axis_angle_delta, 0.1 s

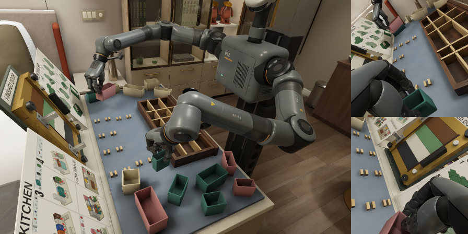R 716 -263 140, 1 2 -100, 75 66 2, 0, tips 16 39 123, 24 54 124, 6 53 124, -13 42 57. L 609 253 140, 0 -1 -100, -23 97 0, 26, tips 16 -24 123, 25 -66 125, 6 -67 125, -13 -42 59. Base. Camera 826 705 632, -41 -72 -56, -89 45 7

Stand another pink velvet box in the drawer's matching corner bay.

right position: -0.9 0.4 0.0; rotation: 0.00 0.01 1.00 1.0; gripper: 0.0; thumb: 0.2 1.5 -0.5; index: -0.1 -0.8 -0.3; middle: 0.0 -0.6 -0.4; ring: 0.0 0.1 -0.1
left position: 0.0 0.0 0.0; gripper: 1.1; thumb: 0.1 -0.5 -0.1; index: 0.0 0.4 -0.1; middle: 0.0 0.1 0.0; ring: 0.0 0.0 -0.1
base: 0.0 0.0 0.0
